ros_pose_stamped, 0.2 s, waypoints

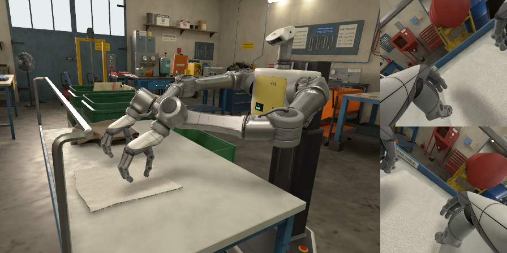R 856 27 870, 3 0 -100, 99 15 3, 43, tips 14 21 134, 25 80 135, 6 80 135, -11 81 131. L 830 241 874, 4 0 -100, -99 -14 -4, 43, tips 14 -21 134, 25 -80 135, 7 -81 135, -11 -81 131. Base. Camera 983 970 1236, -40 -88 -26, -91 40 4
right_pose: {position: {x: 0.8562, y: 0.0267, z: 0.8697}, orientation: {x: 0.652, y: 0.758, z: 0.010, w: 0.011}}
right_gripper: {position: 0.0426}
right_thumb: {thumb_x: 0.0138, thumb_y: 0.0214, thumb_z: 0.1340}
right_index: {index_x: 0.0248, index_y: 0.0802, index_z: 0.1354}
right_middle: {middle_x: 0.0064, middle_y: 0.0803, middle_z: 0.1353}
right_ring: {ring_x: -0.0111, ring_y: 0.0810, ring_z: 0.1313}
left_pose: {position: {x: 0.8297, y: 0.2408, z: 0.8738}, orientation: {x: -0.753, y: 0.657, z: -0.015, w: 0.014}}
left_gripper: {position: 0.0429}
left_thumb: {thumb_x: 0.0137, thumb_y: -0.0214, thumb_z: 0.1344}
left_index: {index_x: 0.0248, index_y: -0.0804, index_z: 0.1355}
left_middle: {middle_x: 0.0067, middle_y: -0.0805, middle_z: 0.1352}
left_ring: {ring_x: -0.0112, ring_y: -0.0806, ring_z: 0.1313}
base: {forward: 0.0000, left: 0.0000, turn_left: 0.000}

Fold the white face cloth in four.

right_pose: {position: {x: 0.8589, y: 0.0259, z: 0.8605}, orientation: {x: 0.652, y: 0.758, z: 0.010, w: 0.010}}
right_gripper: {position: 0.0427}
right_thumb: {thumb_x: 0.0134, thumb_y: 0.0213, thumb_z: 0.1340}
right_middle: {middle_x: 0.0064, middle_y: 0.0804, middle_z: 0.1352}
left_pose: {position: {x: 0.8319, y: 0.2402, z: 0.8635}, orientation: {x: -0.753, y: 0.657, z: -0.015, w: 0.014}}
left_gripper: {position: 0.0430}
left_thumb: {thumb_x: 0.0137, thumb_y: -0.0212, thumb_z: 0.1345}
left_index: {index_x: 0.0247, index_y: -0.0804, index_z: 0.1354}
left_middle: {middle_x: 0.0066, middle_y: -0.0806, middle_z: 0.1352}
left_ring: {ring_x: -0.0112, ring_y: -0.0803, ring_z: 0.1312}
base: {forward: 0.0000, left: -0.0002, turn_left: 0.000}
